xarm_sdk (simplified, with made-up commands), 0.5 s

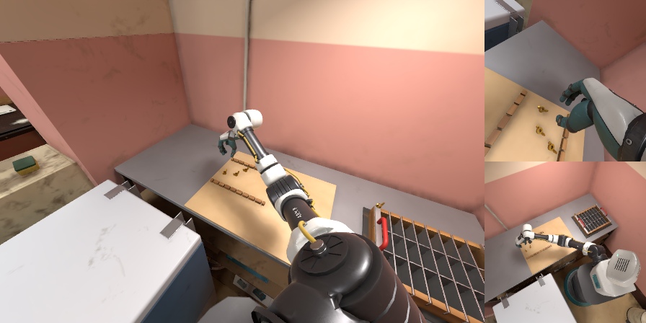R 568 -495 137, 0 0 -100, 98 20 0, 28, tips 15 25 124, 24 68 125, 6 68 125, -10 40 66, -21 39 59. Base. Head -45 38. Camera 67 -67 630, 53 -56 -64, -71 -70 2
arm.set_servo_cartesian([568.4, -495.1, 137.1, 179.9, 0.0, 101.3])
arm.set_gripper_position(250)
arm.move_thumb(14.7, 25.0, 124.3)
arm.move_index(24.2, 68.1, 125.3)
arm.move_middle(6.2, 68.4, 125.2)
arm.move_ring(-9.7, 40.1, 65.7)
arm.move_little(-21.4, 39.3, 59.2)
base.move(0.0, 0.0, 0.0)
head.move(-45.5, 38.1)

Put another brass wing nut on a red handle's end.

arm.set_servo_cartesian([577.0, -481.0, 61.6, 179.9, -0.1, 105.8])
arm.move_thumb(15.0, 24.6, 124.7)
arm.move_index(24.3, 69.1, 124.6)
arm.move_middle(6.3, 68.4, 125.2)
arm.move_ring(-9.7, 40.1, 65.3)
arm.move_little(-20.7, 38.9, 59.6)
base.move(0.0, 0.1, 0.0)
